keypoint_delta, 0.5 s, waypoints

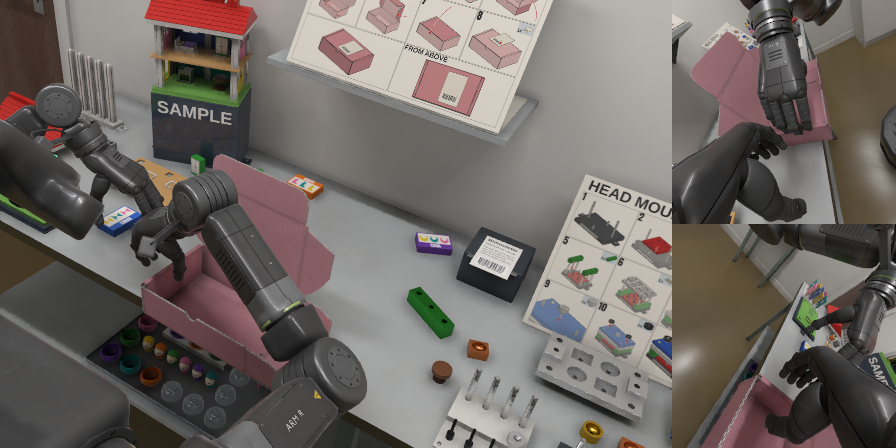R -202 695 808, 8 99 15, -85 -1 52, 51, tips 15 14 124, 21 81 125, 4 80 125, -12 81 122, -27 82 109. L -287 673 887, -1 100 -7, -99 0 12, 70, tips 15 -4 125, 21 -89 125, 4 -89 125, -12 -90 122, -27 -90 109. Base. Camera 793, 7 58 81, 99 -13 0

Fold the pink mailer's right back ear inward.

R617503445504506453470499519t500483500i500516500m500516500r500516499l500515497 L521502486506500510494499495t500500500i500500500m500500500r500500500l500498500 B500500500
